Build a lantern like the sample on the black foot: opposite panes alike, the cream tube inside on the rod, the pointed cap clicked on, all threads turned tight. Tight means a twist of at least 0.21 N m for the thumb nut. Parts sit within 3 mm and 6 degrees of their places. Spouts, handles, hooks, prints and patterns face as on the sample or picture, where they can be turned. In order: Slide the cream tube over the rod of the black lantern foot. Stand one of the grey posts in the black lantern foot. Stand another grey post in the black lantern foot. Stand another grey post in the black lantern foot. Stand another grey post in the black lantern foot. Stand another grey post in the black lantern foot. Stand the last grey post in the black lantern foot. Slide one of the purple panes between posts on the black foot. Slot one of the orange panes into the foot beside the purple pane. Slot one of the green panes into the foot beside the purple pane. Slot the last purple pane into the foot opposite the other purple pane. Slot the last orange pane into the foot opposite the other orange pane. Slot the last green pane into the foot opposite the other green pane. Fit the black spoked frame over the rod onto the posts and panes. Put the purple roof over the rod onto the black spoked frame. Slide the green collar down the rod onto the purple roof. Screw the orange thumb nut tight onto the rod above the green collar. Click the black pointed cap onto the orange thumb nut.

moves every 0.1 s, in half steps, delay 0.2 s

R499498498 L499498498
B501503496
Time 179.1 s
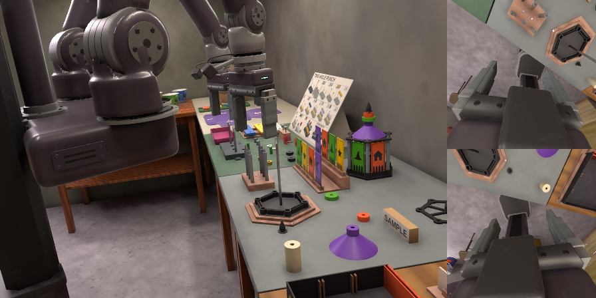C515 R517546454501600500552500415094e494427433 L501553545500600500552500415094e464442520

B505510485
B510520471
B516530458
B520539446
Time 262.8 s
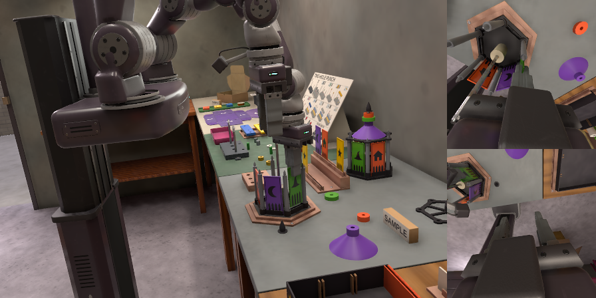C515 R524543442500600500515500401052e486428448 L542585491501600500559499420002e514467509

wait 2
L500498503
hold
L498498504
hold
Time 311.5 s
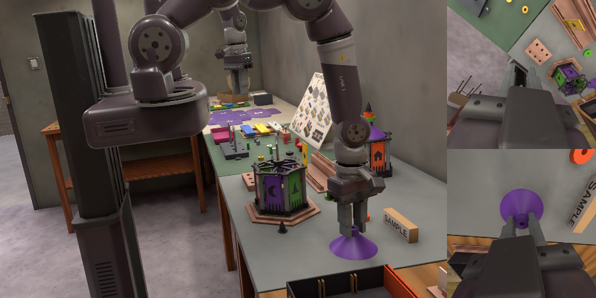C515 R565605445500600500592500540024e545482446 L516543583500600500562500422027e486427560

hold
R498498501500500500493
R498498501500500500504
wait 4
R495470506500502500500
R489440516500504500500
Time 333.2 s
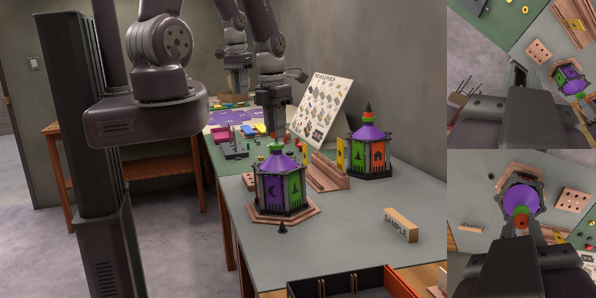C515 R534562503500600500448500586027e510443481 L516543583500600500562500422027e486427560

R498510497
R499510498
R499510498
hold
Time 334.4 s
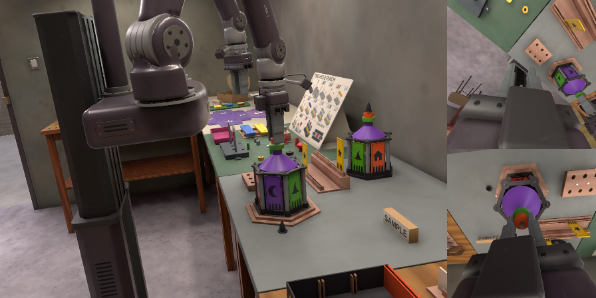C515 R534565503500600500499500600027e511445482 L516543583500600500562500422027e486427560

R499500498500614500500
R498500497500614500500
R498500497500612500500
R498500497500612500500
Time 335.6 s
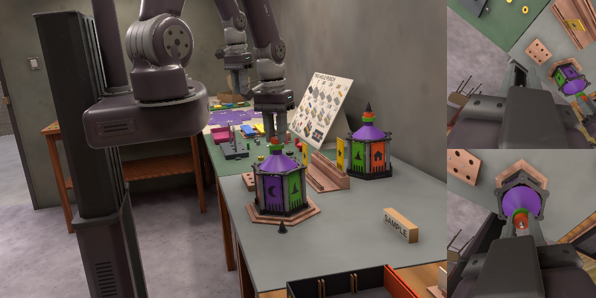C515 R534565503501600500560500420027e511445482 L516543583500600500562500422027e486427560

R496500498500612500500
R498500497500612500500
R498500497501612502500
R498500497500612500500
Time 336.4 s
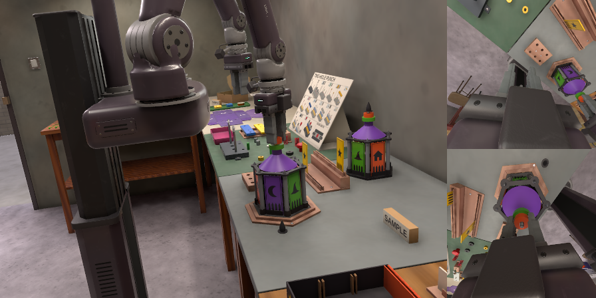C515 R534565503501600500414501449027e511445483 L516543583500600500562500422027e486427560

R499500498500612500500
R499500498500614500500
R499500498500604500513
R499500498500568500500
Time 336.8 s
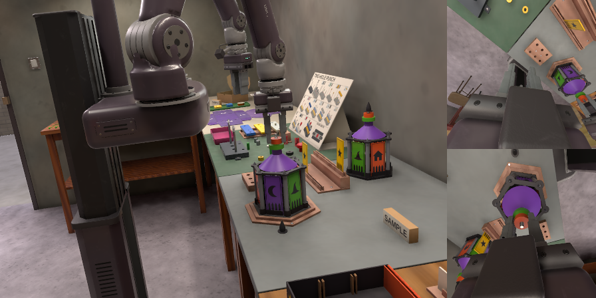C515 R534565503501600500404501529027e512445483 L516543583500600500562500422027e486427560

R499500498500516500500
R499496498500456500500
R499494498500412500500
R499496498500390500500
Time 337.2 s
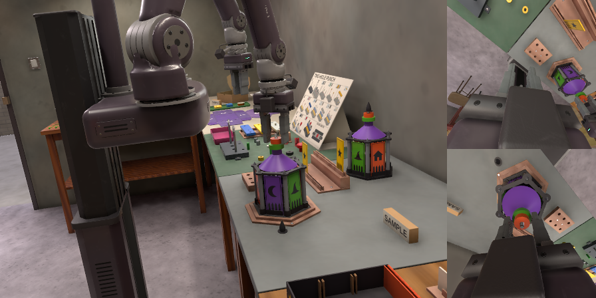C515 R534565503500600500410500544040e512445483 L516543583500600500562500422027e486427560

R499498498501386502500
R499498498501388502500
R499498498502388499500
R498498497502386499500
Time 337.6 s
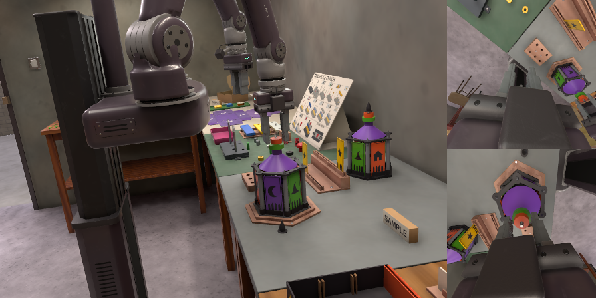C515 R534565503500600500407500464040e512445483 L516543583500600500562500422027e486427560

R498498497500386500500
R498500497500390500500
R499500498500388500500
R499498498500388500500
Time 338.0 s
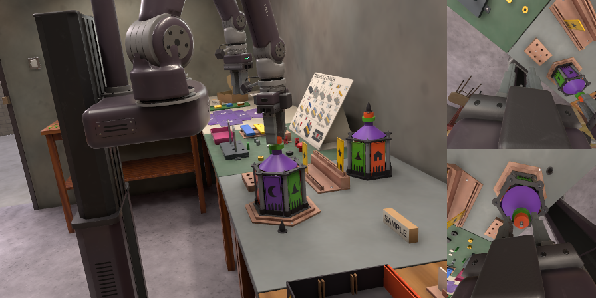C515 R534565503501600500464500407040e511445483 L516543583500600500562500422027e486427560

R499498498500388500500
R498498497500388500500
R498500497500388500500
R499498498500388500500
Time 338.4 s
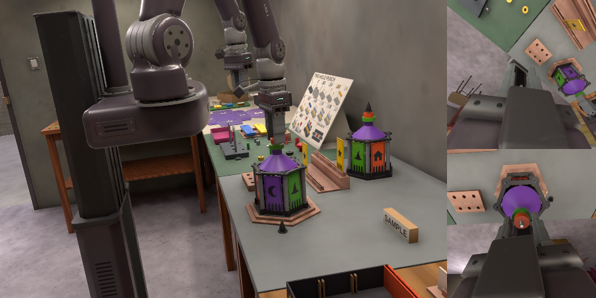C515 R534565503501600500545500411040e511445483 L516543583500600500562500422027e486427560

R499498498500386500500
R499498498500386500500
R499500498500388500500
R499500498500388500500
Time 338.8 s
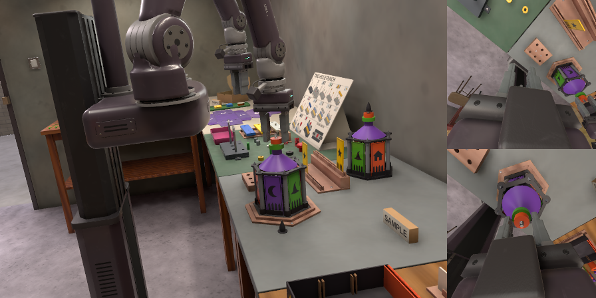C515 R534565503500600500597500474040e511445483 L516543583500600500562500422027e486427560

R499498498500388500500
R498498497500388500500
R498498497500388500500
R499498498500388500500
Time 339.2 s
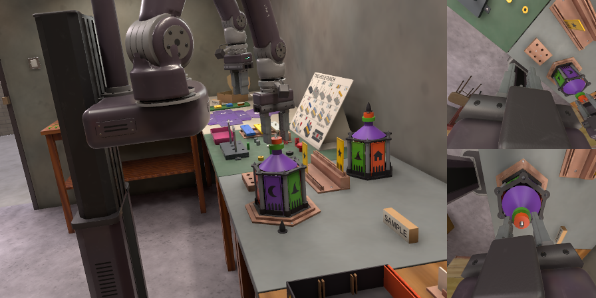C515 R534565503500600500584500554040e512445483 L516543583500600500562500422027e486427560

R499498498502388499500
R499500498503390500500
R498500497500388500500
R500498497500386500500
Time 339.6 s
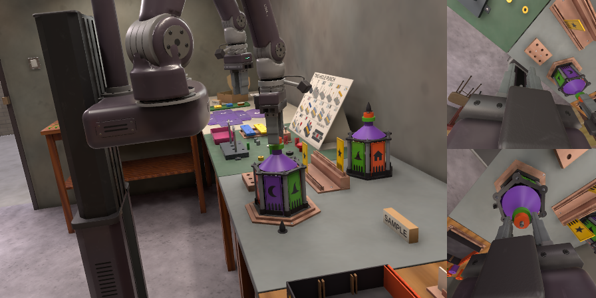C515 R534565503500600500517500598040e512445483 L516543583500600500562500422027e486427560

R499498498500394500500
R499498498500434500500
hold
hold
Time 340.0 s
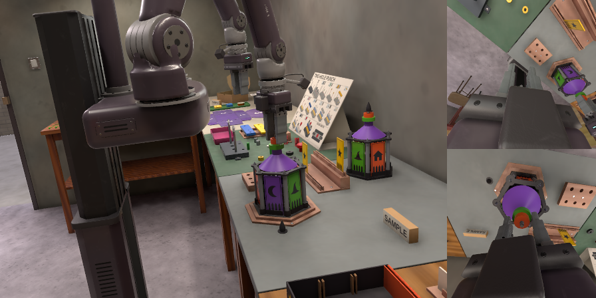C515 R534565503500600499450501586040e512445483 L516543583500600500562500422027e486427560

R498498497502500499460
hold
hold
hold
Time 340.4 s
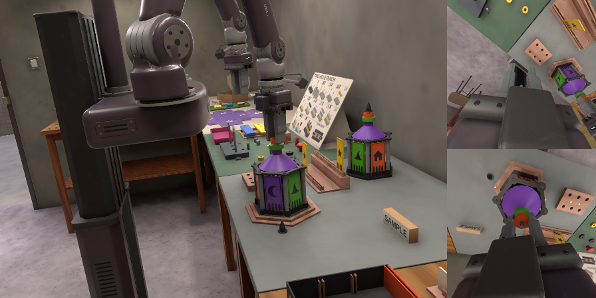C515 R534565503501600500448500585028e511445483 L516543583500600500562500422027e486427560

hold
hold
hold
R499500498500546500500
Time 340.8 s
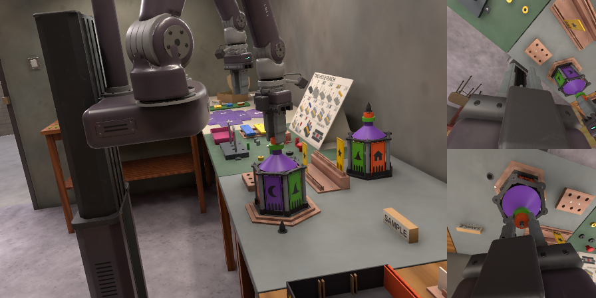C515 R534565503501600500448500585028e511445483 L516543583500600500562500422027e486427560

R499500498500594500500
R499500498500612500500
R499500498500612500500
R499500498500612500500
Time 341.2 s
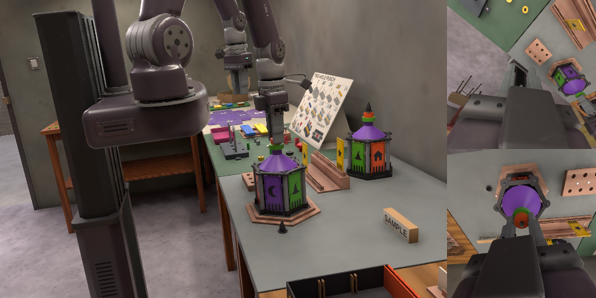C515 R534565503501600500500500600028e511445483 L516543583500600500562500422027e486427560

R499500498500612500500
R499500498500612500500
R499500498500614500500
R499500498500610500500
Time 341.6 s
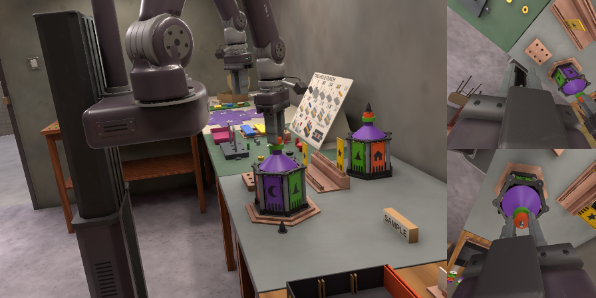C515 R534565503500600500574500567028e511445483 L516543583500600500562500422027e486427560

R499500498500612500500
R499500498500612500500
R499500498500614500500
R499500498500612500500
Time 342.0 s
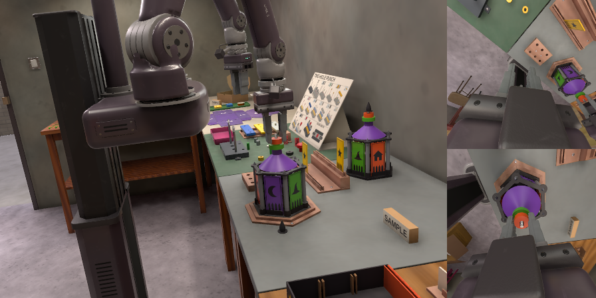C515 R534565503500600500600500490028e512445483 L516543583500600500562500422027e486427560

R499500498500612500500
R499500498500614500500
R499500498500612500500
R498500497500612500500
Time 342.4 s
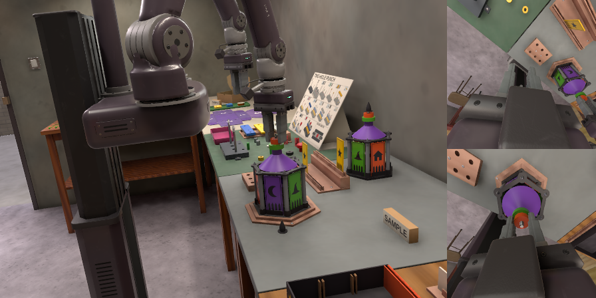C515 R534565503500600500559500420027e512445483 L516543583500600500562500422027e486427560

R498500497500612500500
R499500498500612500500
R499500498500612500500
R499500498500612500500
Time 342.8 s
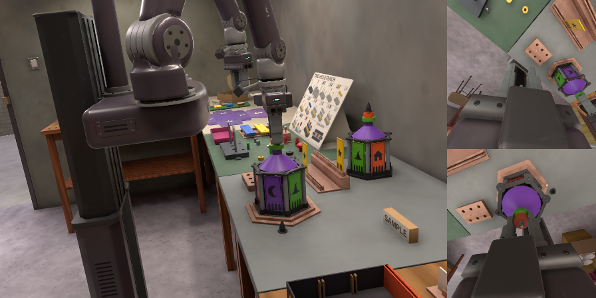C515 R534565503500600500481500402027e512445483 L516543583500600500562500422027e486427560

R499500498500614500500
R499500498500614500500
R499500498500612500500
R499500498498612501500
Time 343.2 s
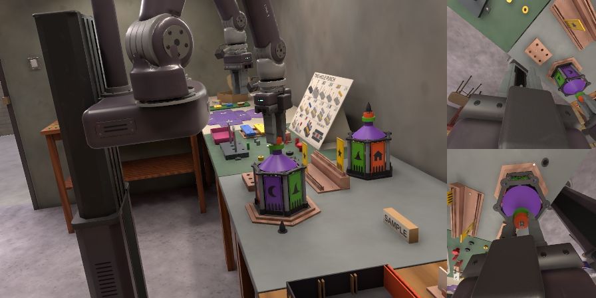C515 R534565503500600501414500448027e512445483 L516543583500600500562500422027e486427560

R499500498498612501500
R498500497500612500500
R498500497500606500513
R499500498498566501500
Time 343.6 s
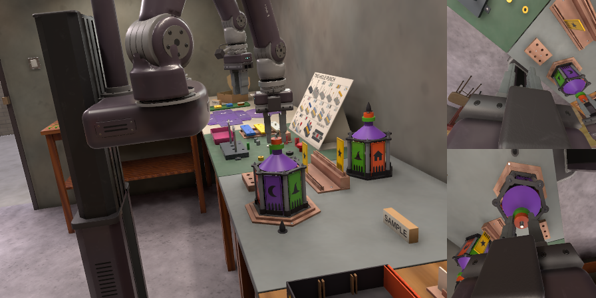C515 R534565503501600501404500529027e512445483 L516543583500600500562500422027e486427560

hold
hold
R498498497500492500500
R498498497500454500500
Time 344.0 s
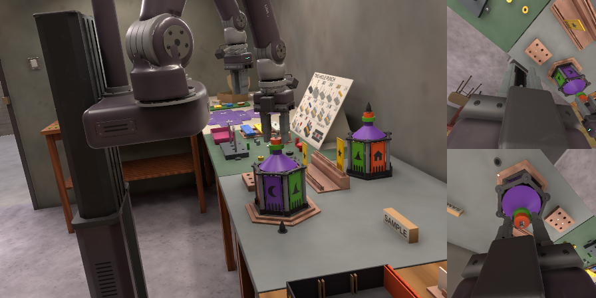C515 R534565503500600500417500556040e512445483 L516543583500600500562500422027e486427560

R498498497500412500500
R499498498502392499500
R499498498503388500500
R499500498500386500500
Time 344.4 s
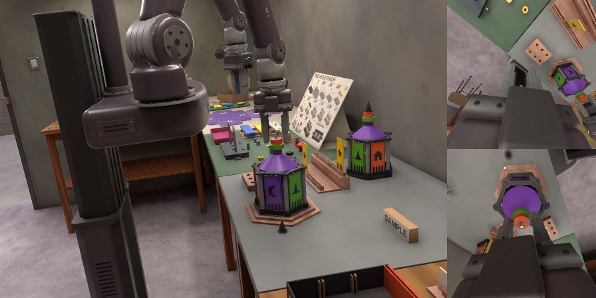C515 R534565503501600500400501505040e512445483 L516543583500600500562500422027e486427560

R499500498500388500500
R498498497500390500500
R498498497500388500500
R499498498500388500500
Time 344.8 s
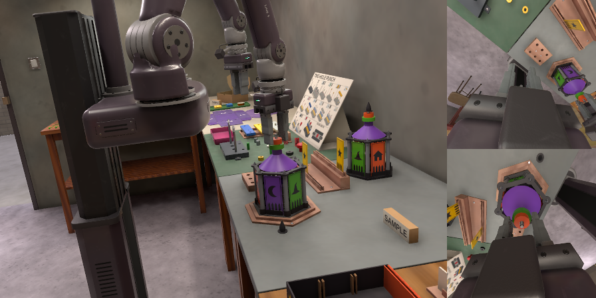C515 R534565503500600500429500429040e512445483 L516543583500600500562500422027e486427560

R499498498500386500500
R499498498500386500500
R498500497501388502500
R498500497501388502500
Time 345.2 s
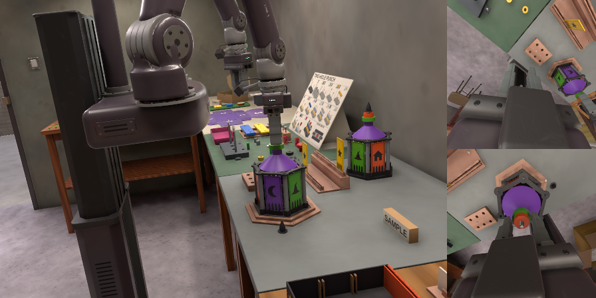C515 R534565503501600500505500400040e512445483 L516543583500600500562500422027e486427560

R499498498500388500500
R499498498500388500500
R499498498500386500500
R499500498502386499500
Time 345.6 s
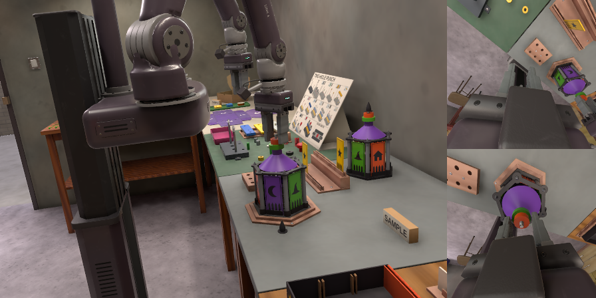C515 R534565503500600500577500436040e512445483 L516543583500600500562500422027e486427560

R499500498502388499500
R498498497500388500500
R498498497500386500500
R499498498500388500500
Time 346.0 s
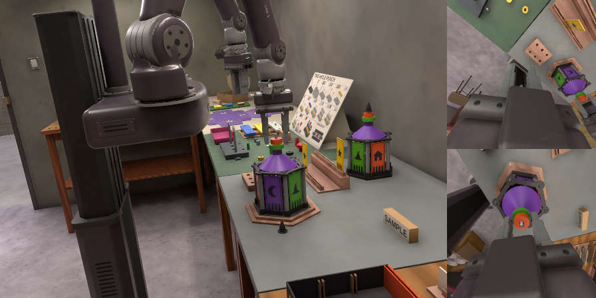C515 R534565503500600500599500515040e512445483 L516543583500600500562500422027e486427560

R499498498500388500500
R499498498502388499500
R498500497502388499500
R498498497500388500500
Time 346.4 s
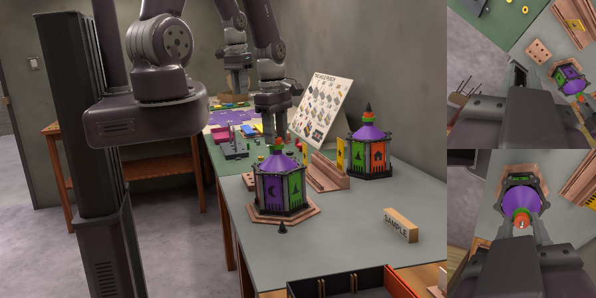C515 R534565503500600500555500583040e512445483 L516543583500600500562500422027e486427560

R499498498500388500500
R499498498500388500500
R499500498500394500500
R499498498501434502500
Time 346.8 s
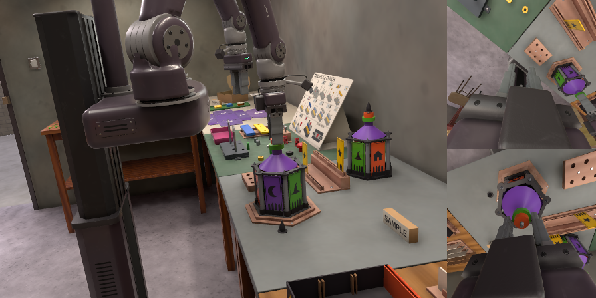C515 R534565503500600500476500597040e512445483 L516543583500600500562500422027e486427560

R499498498503476500500
R498498497502496499500
R498500497500500500460
hold
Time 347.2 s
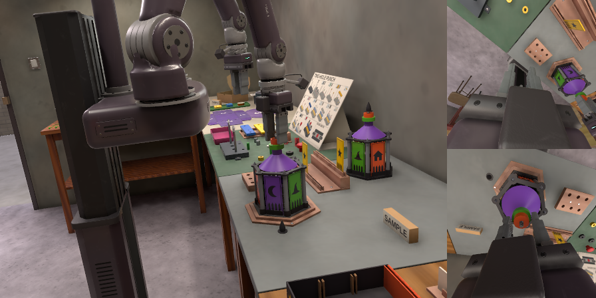C515 R534565503500600500448500585040e512445483 L516543583500600500562500422027e486427560

hold
hold
hold
hold
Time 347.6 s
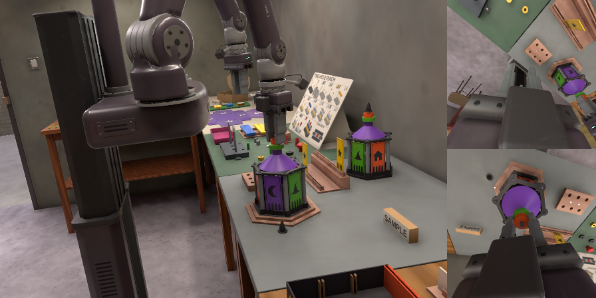C515 R534565503500600500448500586028e512445483 L516543583500600500562500422027e486427560

R499498498499546498500
R499498498499592498500
R499498498499612498500
R499498496500612500500
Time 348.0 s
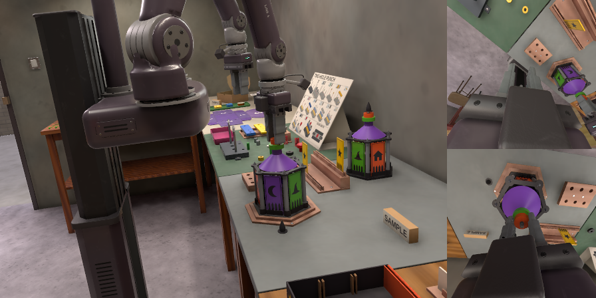C515 R534565503500600500479500598028e512445483 L516543583500600500562500422027e486427560

R499498496500612500500
R498498497497612500500
R499498498497614500500
R498498497498614501500
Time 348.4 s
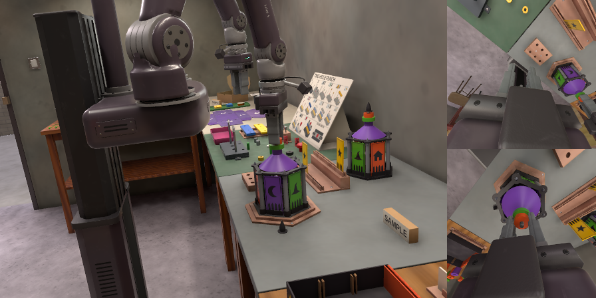C515 R534565503500600500558499582028e512445483 L516543583500600500562500422027e486427560

R498498497500612500500
R498498497500612500500
R498498497498614501500
R498498497498612501500
